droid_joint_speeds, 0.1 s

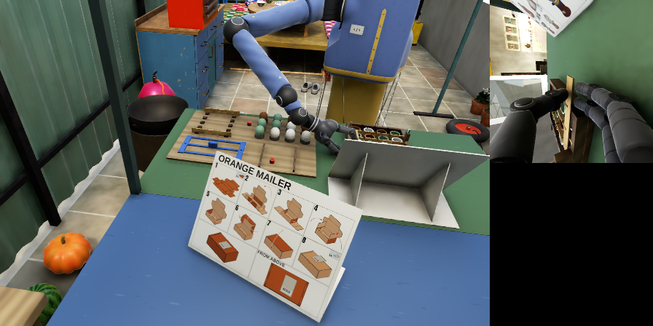R joints 84 36 -110 97 -14 33 -120, 730 99 869, -20 89 -41, 10 -40 -91, 10, tips 0 -17 177, 15 16 178, -15 16 178. Torso joints 667. Base. Camera 1977 146 1604, -75 -32 -59, -42 91 3

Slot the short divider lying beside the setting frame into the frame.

[0.00, 0.00, 0.00, 0.00, 0.00, 0.00, 0.00, 0.98, 0.000, 0.018, 0.000, 0.000, -0.014, 0.000, 0.000, -0.014, 0.000, 0.000, 0.000, 0.000, 0.00]
